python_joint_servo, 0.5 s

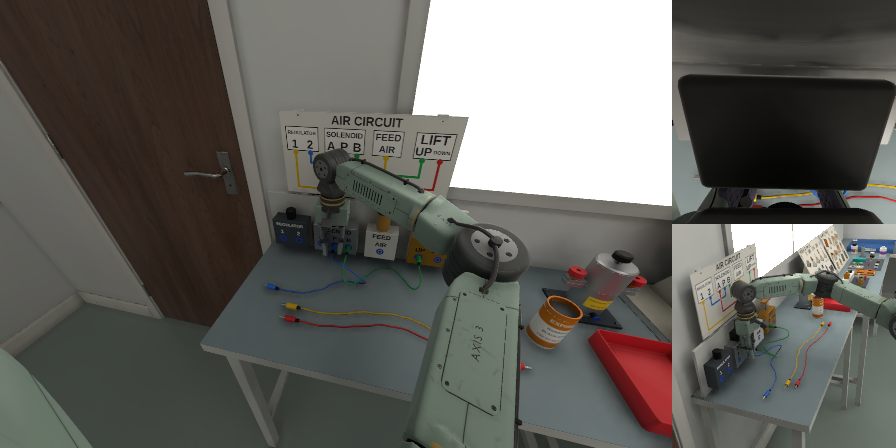R joints 7 102 -84 81 101 -97 57, 704 325 70, 0 0 -100, 32 -95 0, 26. Torso joints 567. Base. Camera 233 44 516, 72 41 -55, 50 -87 0
arm.servo_j([0.130, 1.780, -1.473, 1.419, 1.764, -1.697, 0.988])
arm.gripper.move(0.026)
torso.move(0.567)
base.move(0.000, 0.000, 0.000)

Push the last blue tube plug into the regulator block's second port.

arm.servo_j([0.161, 1.800, -1.438, 1.490, 1.757, -1.692, 0.988])
